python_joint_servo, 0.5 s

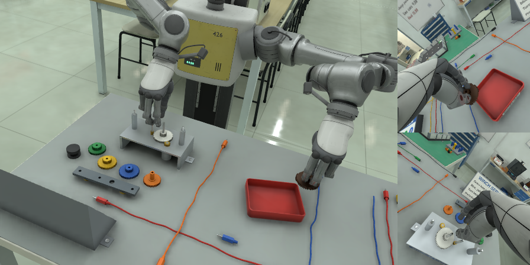R joints 130 43 -111 118 82 -60 108, 611 -1 134, -1 0 -100, 100 -10 -1, 22, tips 15 31 135, 26 69 136, 7 70 136, -11 44 70. L joints 67 83 -50 108 78 -70 38, 672 404 129, 0 0 -100, -100 10 0, 9, tips 16 -37 134, 26 -63 136, 7 -61 135, -11 -46 63. Torso joints 494. Camera 1286 244 648, -78 -15 -61, -27 96 11
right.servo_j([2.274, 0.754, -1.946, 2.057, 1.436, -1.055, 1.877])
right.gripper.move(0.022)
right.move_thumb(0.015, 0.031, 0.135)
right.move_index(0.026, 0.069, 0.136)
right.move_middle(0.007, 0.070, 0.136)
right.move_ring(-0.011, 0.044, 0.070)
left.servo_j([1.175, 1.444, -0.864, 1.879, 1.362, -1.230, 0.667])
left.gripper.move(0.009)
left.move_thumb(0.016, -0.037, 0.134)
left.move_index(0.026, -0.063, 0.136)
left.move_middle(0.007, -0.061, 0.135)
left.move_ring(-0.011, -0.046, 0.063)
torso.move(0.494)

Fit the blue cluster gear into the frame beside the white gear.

right.servo_j([2.105, 0.731, -2.032, 1.866, 1.308, -0.940, 1.776])
right.move_index(0.026, 0.069, 0.135)
right.move_ring(-0.011, 0.043, 0.071)
left.servo_j([1.174, 1.445, -0.864, 1.880, 1.363, -1.229, 0.667])
left.gripper.move(0.000)
left.move_thumb(0.019, -0.043, 0.132)
left.move_index(0.025, -0.058, 0.134)
left.move_middle(0.007, -0.059, 0.135)
